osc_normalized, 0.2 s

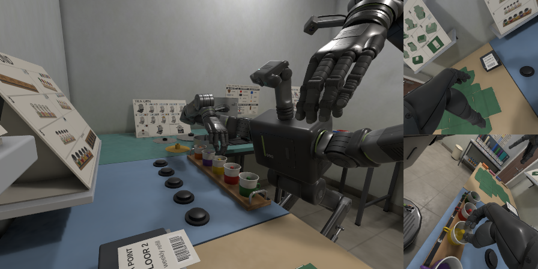R 389 -102 106, 1 8 -100, 17 98 8, 14, tips 15 32 125, 24 61 126, 7 62 125, -10 40 66, -21 39 60. L 516 300 304, 0 -1 -100, -100 0 0, 96, tips 15 12 123, 21 -106 124, 4 -106 125, -13 -107 122, -28 -104 102. Base. Camera 861 443 327, -56 -80 -21, -82 57 3

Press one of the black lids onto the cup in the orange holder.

[0.045, -0.070, 0.023, -0.015, 0.003, 0.001, 0.18, 0.000, -0.066, 0.000, 0.000, 0.073, 0.000, 0.000, 0.068, 0.000, 0.000, 0.000, 0.000, 0.000, 0.000, 0.000, 0.000, 0.000, 0.000, 0.000, 0.000, 0.000, -1.00, 0.000, 0.000, 0.000, 0.000, 0.000, 0.000, 0.000, 0.000, 0.000, 0.000, 0.000, 0.000, 0.000, 0.000, 0.000, 0.000, 0.000, 0.000]
